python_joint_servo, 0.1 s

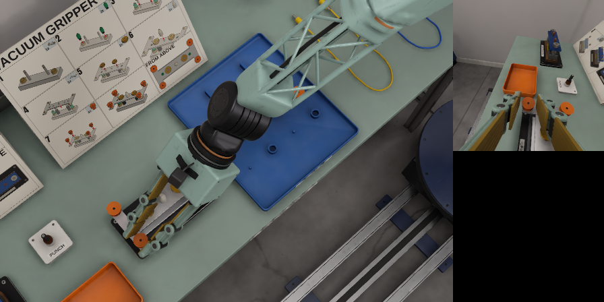R joints 26 52 90 108 20 53, 1053 -377 109, 73 0 -68, -1 -100 0, 37. Torso joints 145. Base. Camera 1113 -64 1301, -24 -27 -93, -75 66 0
arm.servo_j([0.452, 0.899, 1.579, 1.884, 0.341, 0.928])
arm.gripper.move(0.037)
torso.move(0.145)
base.move(0.000, 0.000, 0.000)

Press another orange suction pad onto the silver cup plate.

arm.servo_j([0.459, 0.863, 1.600, 1.837, 0.341, 0.973])
arm.gripper.move(0.046)
